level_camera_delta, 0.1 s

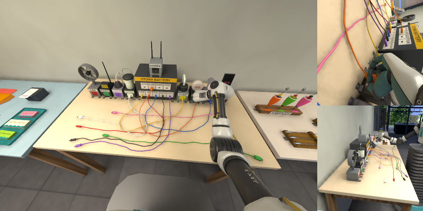R 266 551 548, 8 83 55, -100 5 7, 0, tips 18 39 105, 21 50 107, 7 45 63, -10 43 56, -22 42 51. Base. Camera 582, 0 74 68, 100 1 0

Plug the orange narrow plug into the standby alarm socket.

R501500505500500500501t500506497i499496498m500499500r500500500l500500500 B500500500
